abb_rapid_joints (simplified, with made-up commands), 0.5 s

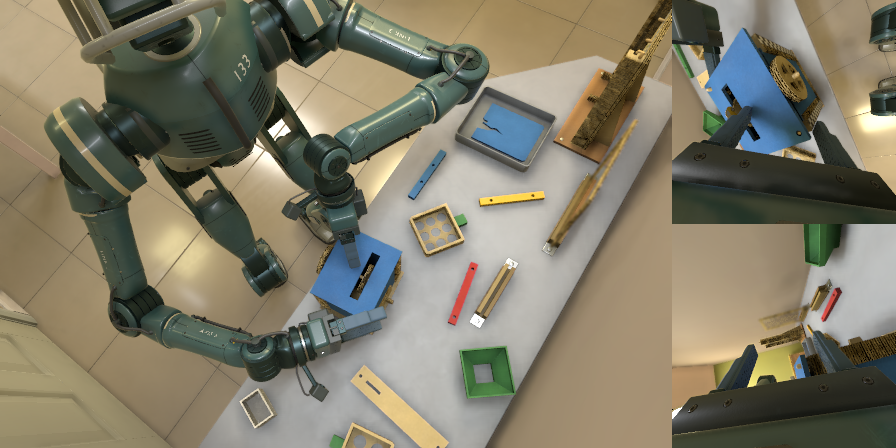R joints 35 28 -36 93 -79 43 33, 542 -16 167, 34 93 -14, -4 -13 -99, 78. L joints 76 31 -78 127 -119 91 -24, 396 40 154, 37 -18 -91, -82 39 -41, 86. Torso joints 334. Base. Camera 678 -85 1045, -34 14 -93, 62 78 -11
T_ROB_R: MoveAbsJ [34.6,27.6,-35.6,92.8,-79.3,43.0,33.0], v10, fine, tool0;
T_ROB_R: g_MoveTo 77.7;
T_ROB_L: MoveAbsJ [76.4,31.1,-77.7,126.8,-118.9,91.4,-24.3], v10, fine, tool0;
T_ROB_L: g_MoveTo 85.8;
Set_torso [333.9];
Set_base [0.0,0.0,0.0];

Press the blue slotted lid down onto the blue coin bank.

T_ROB_R: MoveAbsJ [34.5,27.6,-35.9,93.0,-79.1,43.3,33.8], v10, fine, tool0;
T_ROB_L: MoveAbsJ [76.8,30.0,-77.5,124.2,-116.8,92.0,-25.5], v30, fine, tool0;
T_ROB_L: g_MoveTo 85.1;
